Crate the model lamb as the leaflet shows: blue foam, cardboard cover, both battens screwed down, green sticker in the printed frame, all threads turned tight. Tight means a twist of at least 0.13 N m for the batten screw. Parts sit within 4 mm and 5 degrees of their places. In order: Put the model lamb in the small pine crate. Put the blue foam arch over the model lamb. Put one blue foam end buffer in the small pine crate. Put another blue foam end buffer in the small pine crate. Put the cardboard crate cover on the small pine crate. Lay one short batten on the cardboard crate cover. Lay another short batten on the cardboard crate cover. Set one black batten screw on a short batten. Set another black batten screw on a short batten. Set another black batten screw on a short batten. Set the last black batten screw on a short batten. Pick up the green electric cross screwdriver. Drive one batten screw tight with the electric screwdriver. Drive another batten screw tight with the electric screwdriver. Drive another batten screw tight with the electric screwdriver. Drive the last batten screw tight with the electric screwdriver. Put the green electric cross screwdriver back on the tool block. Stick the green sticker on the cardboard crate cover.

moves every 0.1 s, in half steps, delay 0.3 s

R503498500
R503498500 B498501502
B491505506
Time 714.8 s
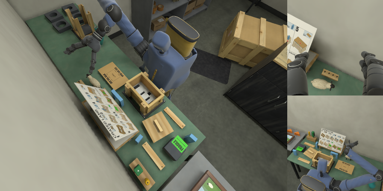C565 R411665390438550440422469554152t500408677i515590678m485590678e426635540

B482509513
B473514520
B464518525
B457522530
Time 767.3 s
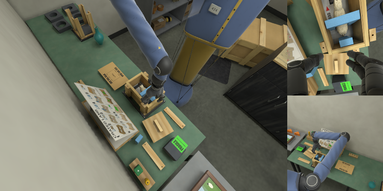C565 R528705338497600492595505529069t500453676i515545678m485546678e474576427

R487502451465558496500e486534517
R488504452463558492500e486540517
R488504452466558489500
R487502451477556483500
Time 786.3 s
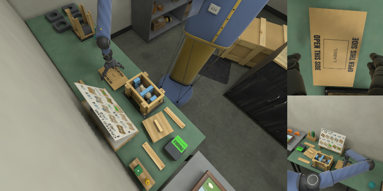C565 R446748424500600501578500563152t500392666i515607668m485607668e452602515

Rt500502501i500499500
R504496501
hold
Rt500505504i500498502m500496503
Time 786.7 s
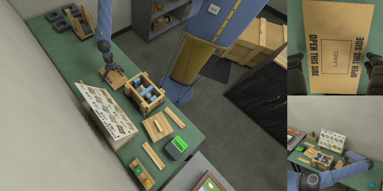C565 R446754424500600501578499562152t500395669i515602671m485602671e452604512

Rt500512507i500490506m500488507
Rt500514506i500490506m500488506
Rt500513503i500489505m500487504
Rt500501500i500502499m500501500
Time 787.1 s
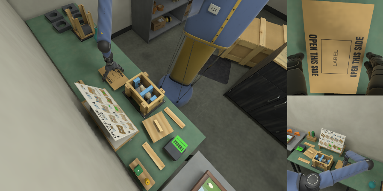C565 R447754424500600501578500562152t500397670i515601671m485601672e452604512

Ri500499500m500498501
Rt500504503i500497501m500495503
Rt500508504i500493503m500491504
Ri500495502
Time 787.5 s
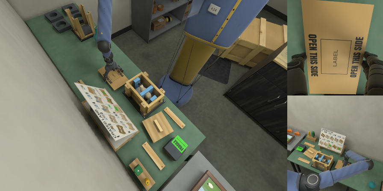C565 R447754424500600501578500562152t500406674i515594676m485594675e452604512

Rt500510504i500493503m500490504
R501496501
R501482501
R503468500
R503460500
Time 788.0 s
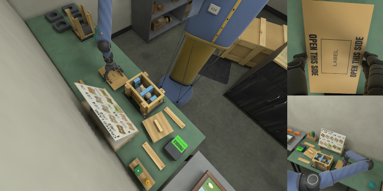C565 R447754424500600501578500562152t500406675i515593676m485594676e452604512

R503464500
R503478500
hold
R503498500500500500500
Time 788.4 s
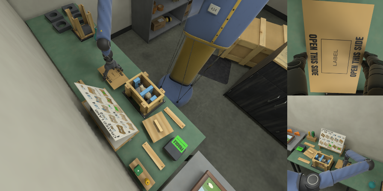C565 R447750424500600500578500562152t500407676i515593676m485593676e452602515

hold
R503492503
R503474503
R503450500
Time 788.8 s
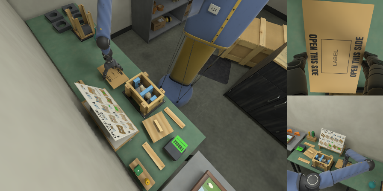C565 R446747424500600500578500562152t500407676i515593676m485593676e453602515

R504424499e502476518
R506402497e502470521
R514388491e504470521
R524386484e502470513
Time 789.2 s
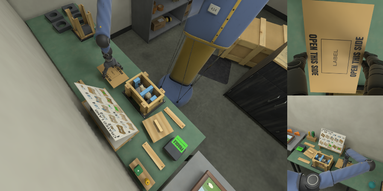C565 R446742424500600500578500562152t500407676i515593676m485593676e453600518

R539388471501500501500
R555396459500500503500
R573416446497500506500
R590436434494500509500
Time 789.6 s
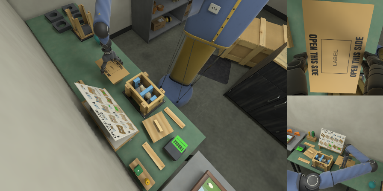C565 R449720423500600499578501562152t500407676i515593676m485593676e454594523

R603462427492500511500e492480436
R608482424489498511500e495484419
R611496421490498507500e496490407
R611504421496500499500e499496393
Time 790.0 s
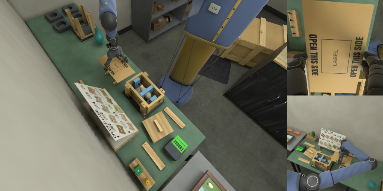C565 R460704414496600497578505562152t500407676i515593676m485593676e453589518

R608506421504500490500e506496374
R608510421511500486500e510498367
R610510420513500484500e519502364
R605510421513500487500e527498364
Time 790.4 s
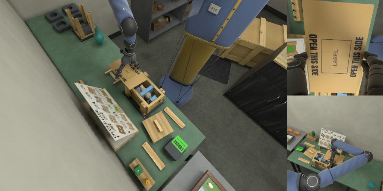C565 R486701395490599491578514562152t500407676i515593676m485593676e452585496

R587528437e530488384
R565542454503498497500e525496415
R538544476e514516452
R515540493e504526482
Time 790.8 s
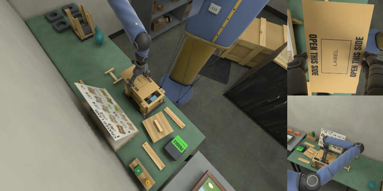C565 R509704378499600500578501562152t500407676i515593676m485593676e457584465

R501524501
hold
hold
R506496500
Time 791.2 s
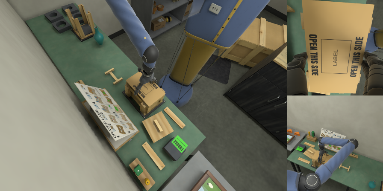C565 R518713372500600502578499563152t500407676i515593676m485593676e461585452

hold
hold
hold
hold
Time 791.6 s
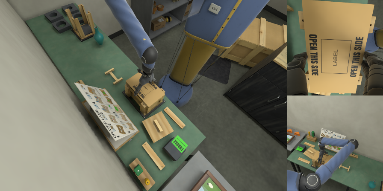C565 R518715372501600501578499563152t500407676i515593676m485593676e461586452

R503498503
hold
hold
hold
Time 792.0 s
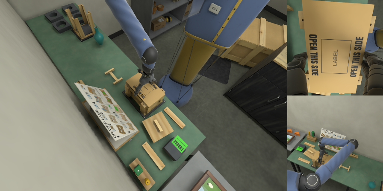C565 R518715372501600501578499563152t500407676i515593676m485593676e461586452

R501504501499500499500
R499512501500502497500
R499516501
R503512500
hold
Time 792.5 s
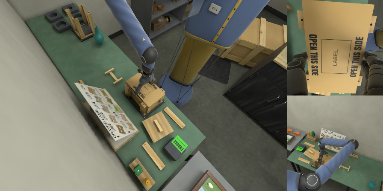C565 R518715372501600501578499563152t500407676i515593676m485593676e460587452

hold
hold
R503500500t500508503i500496502m500493503
Rt500503501i500499501m500498501
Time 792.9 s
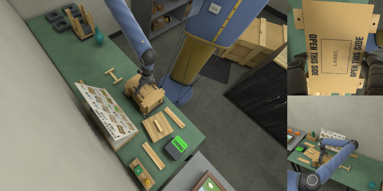C565 R517718372502600501578497562152t500407676i515593676m485593676e460589452

Rt500499500i500501500m500501500
Rt500498499i500502499m500502499
Rt500497499i500503498m500503498
Rt500496498i500504497m500504497
Rt500492495i500506495m500505496
Rt500495496i500503498m500503498
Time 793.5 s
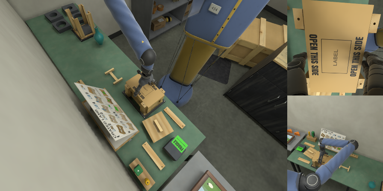C565 R517719372502600501578497562152t500405675i515595676m485596676e460589452

hold
hold
hold
hold
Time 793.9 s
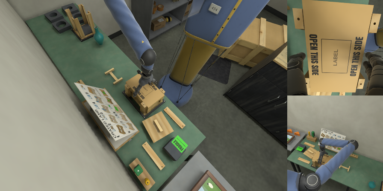C565 R517719372502600501578498562152t500399671i515600672m485600672e460589452

Rt500500501
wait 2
R503474500t500505503i500497502m500495503
R503448500t500514506i500489506m500488506
R504422490t500514505m500488505e499460510
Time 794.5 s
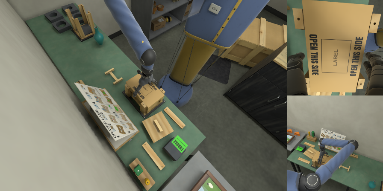C565 R517719372502600501578498562152t500398671i515600672m485600672e460589452

R508412474496500499500i500490504m500489503e503454506
R514432435483504500500t500503501i500490502m500489501e506474494
R517464397469506503500t500499500i500487500m500487500e506502486
R520490377453504507500t500502500i500488500m500488500e499524496
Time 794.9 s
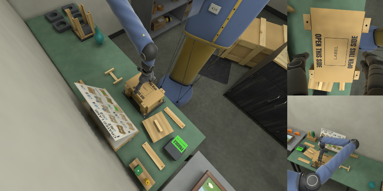C565 R518707370502600500578498562152t500411676i515591677m485589677e460584454

R522500373439504510500t500509500i500489500m500488500e490542516
R523502374432502509500t500511500i500488500m500488500e486564526
R523502374435500503500t500511500i500488500m500488500e486576523
R520502374450500496500t500509500i500489500m500488500e496572504
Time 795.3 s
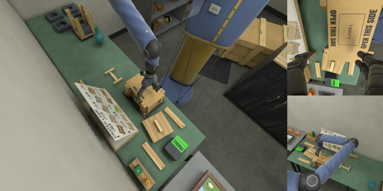C565 R521700348499597475580516558139t500413677i515576678m485574678e461581451

R519502370467500490500t500509500i500489500m500488500e505560474
R519502364486500483500t500509500i500488500m500488500e522538443
R519502364500498477500t500509500i500488500m500488500e533522423
R517498365515500473500t500510500i500488500m500488500e549508399
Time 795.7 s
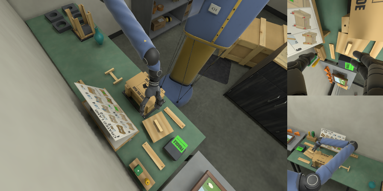C565 R525700320498581441581536547111t500427677i515562678m485559678e461593451

R517502371527502473500t500510500i500488500m500495500
R517508382529502476500t500511500i500495500m500495500
R516514392527504479500t500510500i500495500m500497500
R513528404522504483500t500510500i500498500
